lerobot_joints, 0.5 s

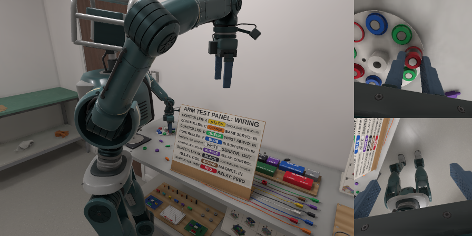R joints 150 28 -118 88 -39 99 -129, 393 -137 556, 0 0 -100, 0 -100 0, 110. L joints 34 96 -85 84 -76 39 -8, 226 619 35, 0 0 -100, 17 -98 0, 24. Torso joints 487. Base. Camera 229 -815 701, 3 93 -37, 100 -4 0
{"right_j1.pos": 150.3, "right_j2.pos": 27.9, "right_j3.pos": -117.6, "right_j4.pos": 88.3, "right_j5.pos": -39.5, "right_j6.pos": 98.8, "right_j7.pos": -128.9, "right_grip.pos": 100, "left_j1.pos": 33.6, "left_j2.pos": 95.5, "left_j3.pos": -85.5, "left_j4.pos": 84.2, "left_j5.pos": -75.8, "left_j6.pos": 39.3, "left_j7.pos": -7.8, "left_grip.pos": 22, "t1.pos": 487.3, "forward.pos": 0.0, "left.pos": 0.0, "turn_left.pos": 0.0}

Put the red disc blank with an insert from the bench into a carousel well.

{"right_j1.pos": 150.3, "right_j2.pos": 27.9, "right_j3.pos": -117.6, "right_j4.pos": 88.3, "right_j5.pos": -39.5, "right_j6.pos": 98.8, "right_j7.pos": -128.9, "right_grip.pos": 100, "left_j1.pos": 33.0, "left_j2.pos": 93.9, "left_j3.pos": -86.0, "left_j4.pos": 82.7, "left_j5.pos": -75.5, "left_j6.pos": 38.2, "left_j7.pos": -8.0, "left_grip.pos": 0, "t1.pos": 487.2, "forward.pos": -0.1, "left.pos": 0.0, "turn_left.pos": 0.0}
